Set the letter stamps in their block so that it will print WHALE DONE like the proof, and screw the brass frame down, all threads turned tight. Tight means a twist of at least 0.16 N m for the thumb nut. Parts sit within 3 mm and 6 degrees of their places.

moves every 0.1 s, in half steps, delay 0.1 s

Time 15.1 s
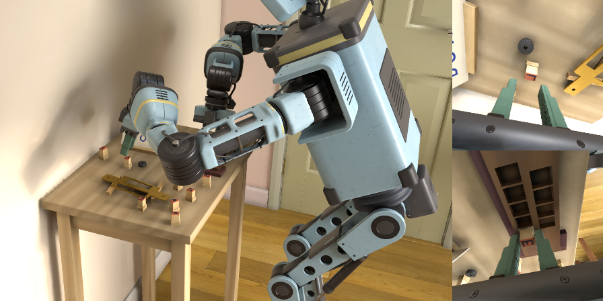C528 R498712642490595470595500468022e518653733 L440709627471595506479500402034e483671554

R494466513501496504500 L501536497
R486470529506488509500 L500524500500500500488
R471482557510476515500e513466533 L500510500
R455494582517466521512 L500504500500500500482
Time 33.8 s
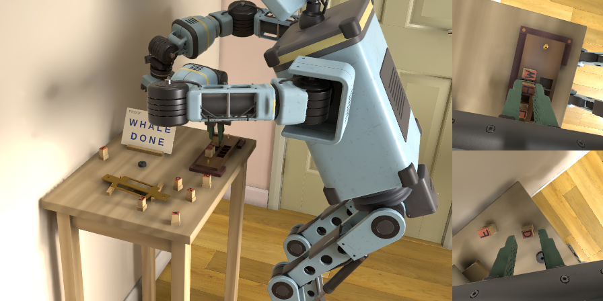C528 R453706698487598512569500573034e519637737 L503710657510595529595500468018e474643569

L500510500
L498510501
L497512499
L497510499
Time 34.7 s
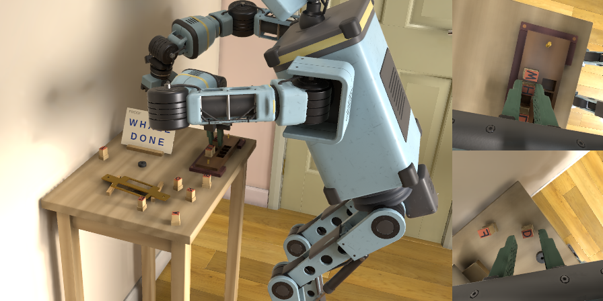C528 R453706698487598512569500573034e519637737 L503714657510595529595499468018e474646569

R498516501 L498498501500500500504
R497528499502498499500 L500484500
R499536498 L501468497e499474498
R502532499 L498460490
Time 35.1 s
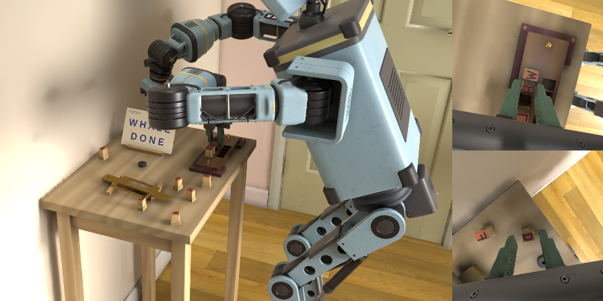C528 R452710698488598513568499573034e519639737 L503711657511595529595499468022e474645569

R501520502500500500488 L495460476
R498508501 L487474447500496500500
R500504500500500500481 L482492417498494501512
L474500392498492501500e541498382
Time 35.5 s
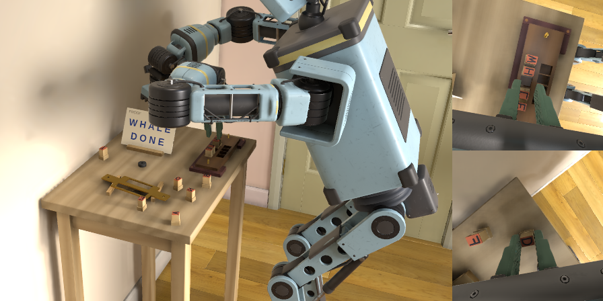C528 R452714698488598513568499573018e519642736 L501705648510595529595500470022e476640562

R500498500 L471502378500492500500e562498365
R500486500 L470502372500488500500e581502362
R499470498500500500494 L471500374498486501500e593502370
R504450499498502501500 L473502373498484501500e606506382
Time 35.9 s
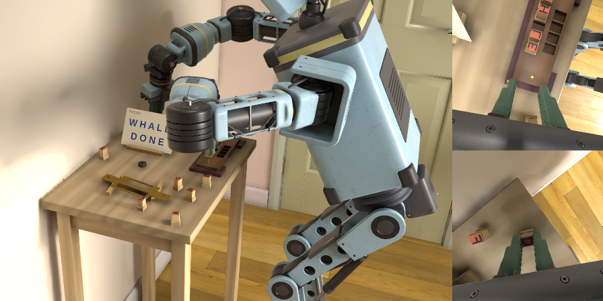C528 R452712698488598513568499573018e519641736 L495705622507595529597500477034e489640534

R509432494499506503500 L471500374498482501500
R529442480497514508500 L470500370497482499500
R550464463493524514500 L470500370497484499500
R574484449490536519500 L470500372498486501500
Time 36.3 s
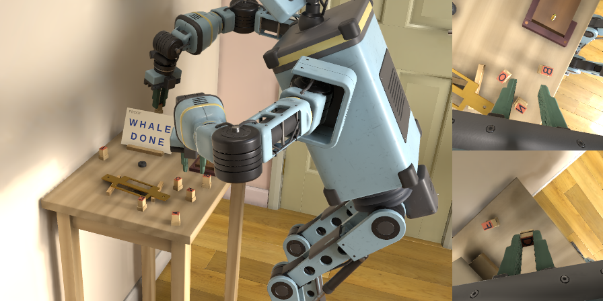C528 R457700695484598512574504568018e520635739 L489705595504596529599499490034e514643510

R591496438488548520500 L470500376498488501500
R601500430486556514500e507482506 L471502378498490501500
R603502429484560509500 L474504387500492500500e573506484
R604502426487562499500 L480510418500494500500e548512490
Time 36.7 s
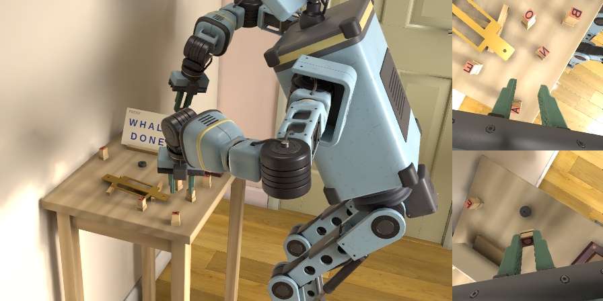C528 R476698681476596510591519537018e523631744 L483704568500596529600500498034e537644501

R607506429490562491500e476502456 L488518449e525514499
R603496429496562484500e473496442 L491508478
R602502431499560477500e471502434 L497504493
R588504439501548476500
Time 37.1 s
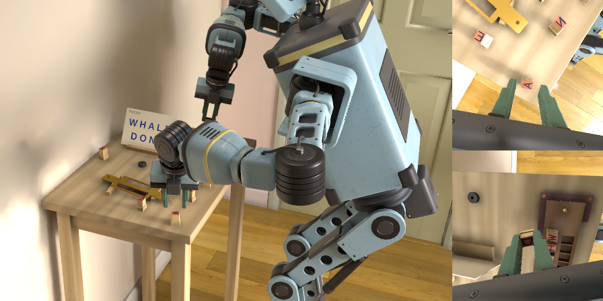C528 R499699666489598514599512491018e519631735 L481707559500596529600500500034e544646499

R568508454503536480500
R543524472503522486500
R518534486501510493500
R507534495
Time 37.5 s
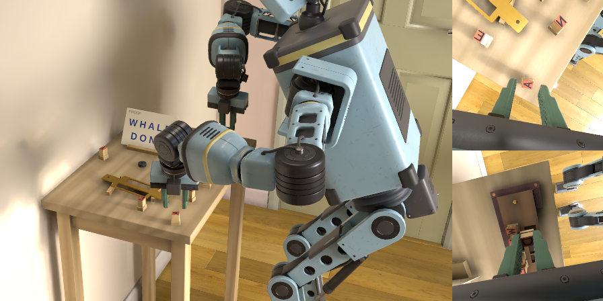C528 R512702657505598517595501469018e515634724 L481707559500596529600500500034e544646499

R500526500500502500500
R500514500
hold
R500500500
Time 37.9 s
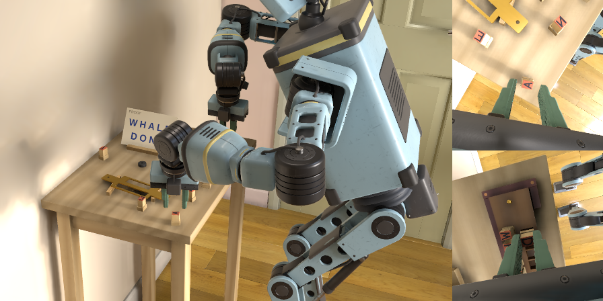C528 R512707657506598517595500468018e514637723 L481707559500596529600500500034e544646499

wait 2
R499504503
R497508503499498498500
R499510503
R500510500
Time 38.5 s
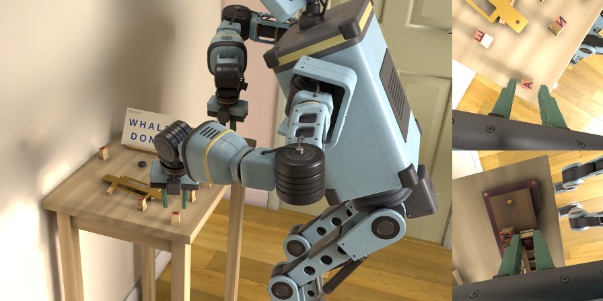C528 R512708658506598517595499469018e514638723 L481707559500596529600500500034e544646499

R500510500
R499512498
R498512501
R498512501
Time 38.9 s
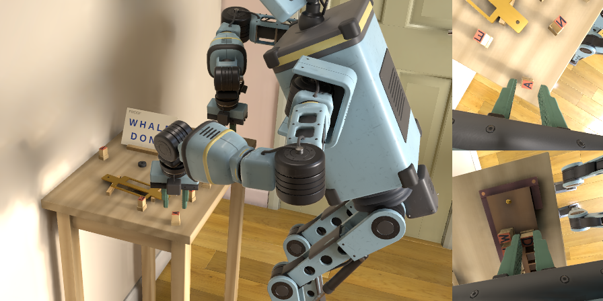C528 R512711657506598517595499469018e514639723 L481707559500596529600500500034e544646499

R498512501
R498510501
R498508501
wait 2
R498504501501500502510 L501508502
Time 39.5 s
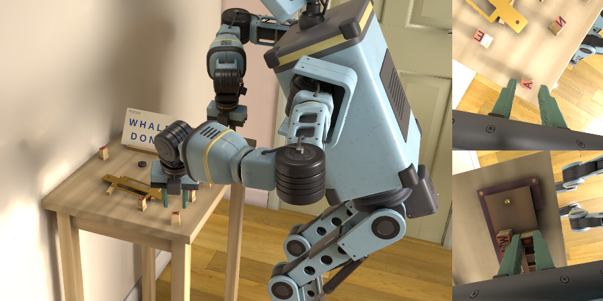C528 R512712658507598516595499469018e514640723 L481707559500596529600500500034e544646499

R498498501501500502504 L501516502500502500500
R498484501 L499528503
R496470501499498503500 L498536501
R488466507495482509500 L500532500
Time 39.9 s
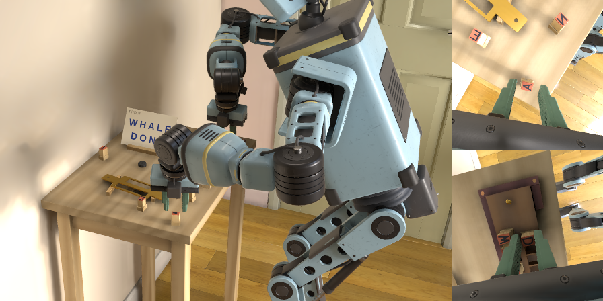C528 R512711658506598517595499469022e514640723 L481711559501596529600500499034e543646500

R473472517491460516500 L500520500500502500488
R448484536490432523500 L500508500
R426494551493410526517e532472574 L500504500498500501487
R420500558500406522500e535468572
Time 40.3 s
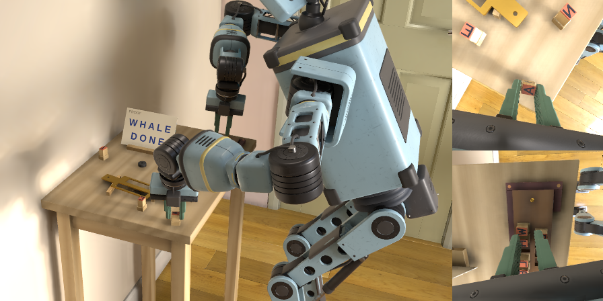C528 R505705662491599510600510497022e517635731 L481715559501596529600500498022e542646500

R418500559506408515500e534480564
R421500555509414507500e529494551 L500494500
R425498554513420499500e520498533 L500486500500500500494
R430500552515426494500e511500517 L500478500
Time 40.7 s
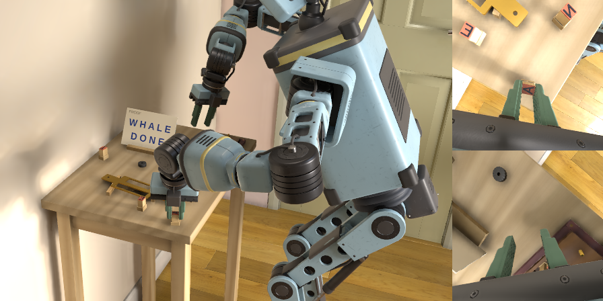C528 R488705674475597500577520560039e524631745 L481715559500596529600500498018e542646500

R439502546514430486500e502506506 L503466501
R443500540512432480500e496508495 L501452502
R452508536511434478500e486514482 L501450502
R456506530509440479500 L504450520
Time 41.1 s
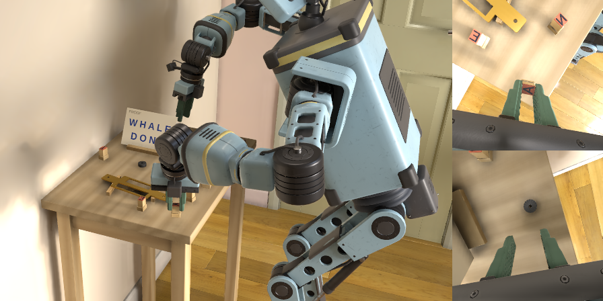C528 R474705684485599498537507592039e525632746 L481708559500596528600500498018e543646499

R469518525506450478500 L511462543502502499500
R482514514504468483500 L516474573500506500500
L521490601499508498500
R498500501 L526498619499510498500
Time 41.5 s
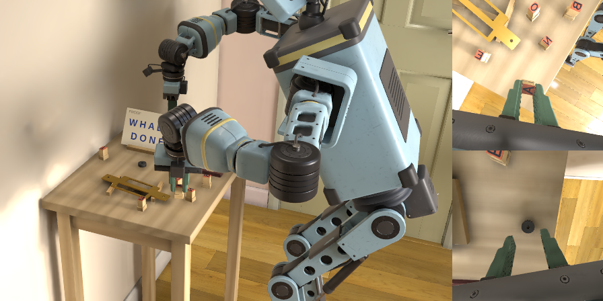C528 R467708689500600500503500600039e521636741 L483699568501596529600500497018e539645500

L528500624500512500500
L530500624503514501500
L527500623503516501500e384480566
L527500623502516499500
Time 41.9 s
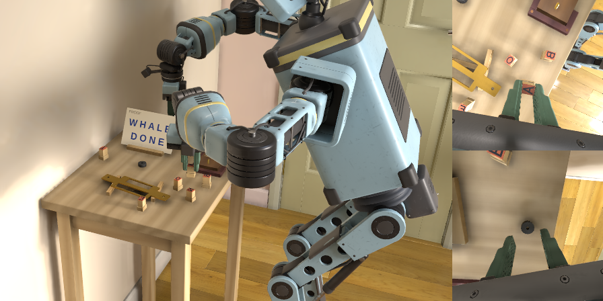C528 R466708690500600500502500600039e521636741 L489699594503596528599500488018e517642508

L527498623500516500500
L528500624500516500500
L528500624502514499500e404488620
L529500622502512499500e419486631
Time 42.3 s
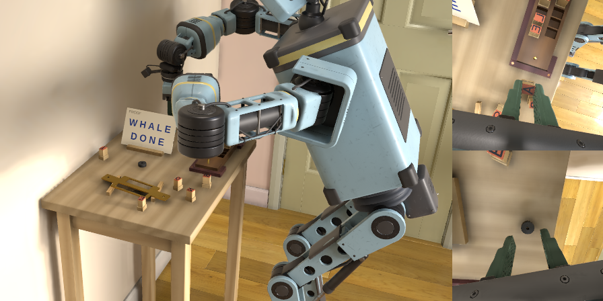C528 R466708689500600500502500600039e521636741 L495699621507596527597500476018e492638529

L526498619503510501500e435492629
L524502603503508501500e455496613
L519510579
L510524546500502500500
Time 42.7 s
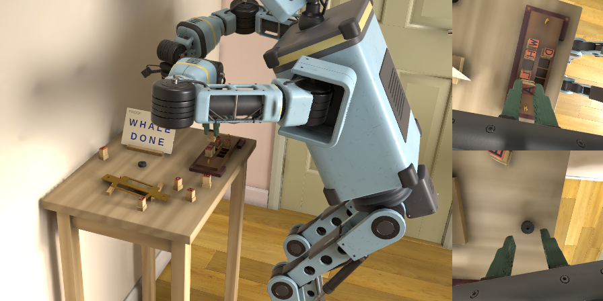C528 R466708690500600500502500600039e521636741 L500699646509596527595500468018e477636556

L504540520
L500540504
L500530500
L499516498
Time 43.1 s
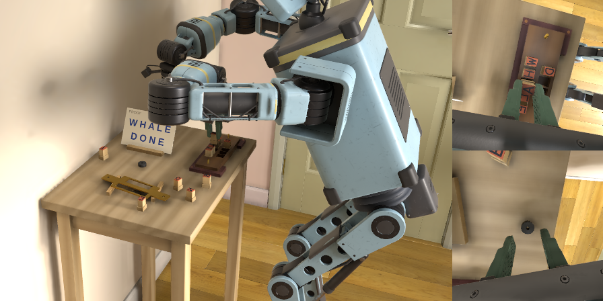C528 R466708689500600500502500600039e521636741 L502706652509596527595500467018e475641564

hold
hold
L500500500
L500502500502500499500
L499506498
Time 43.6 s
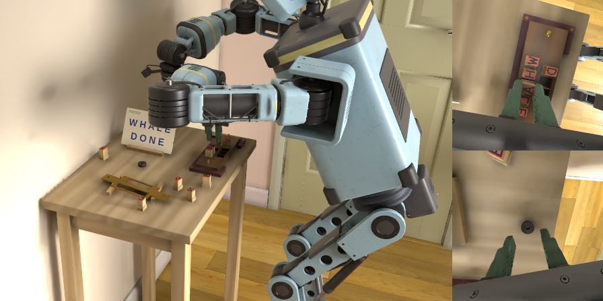C528 R466708689500600500502500600039e521636741 L502708652509596527595500468018e475642564

L499510498
L500510500
L500510500
L500512500
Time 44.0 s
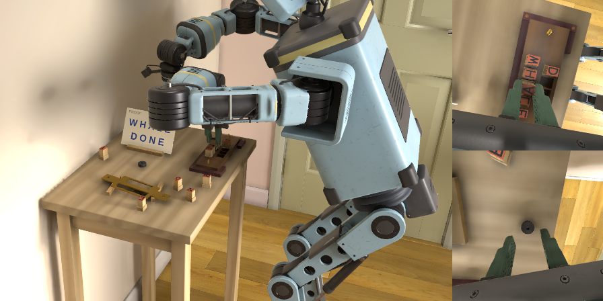C528 R466708689500600500502500600039e521636741 L502710652509596528595500468018e475643564

L498512501
L498512501
L498510501
L498510501500500500500
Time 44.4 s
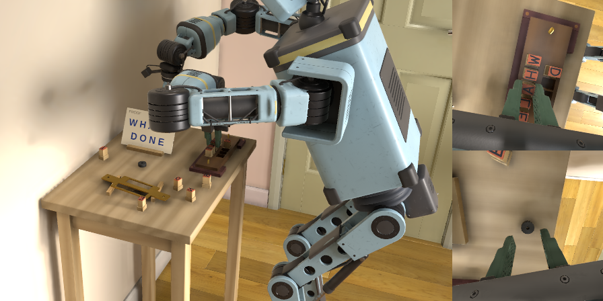C528 R466708689500600500502500600039e521636741 L502713652510596528595500468018e475645564

L498508501
hold
hold
L497502499500500500510
L497498499500500500504
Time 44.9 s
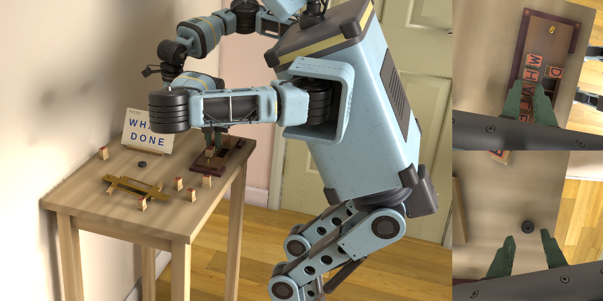C528 R467708689500600500502500600039e521636741 L502713652510596528595500467018e475645564

L498486501
L499472498500498500500e500474500
L497462493500494500500e502470488
L492460480498484501500
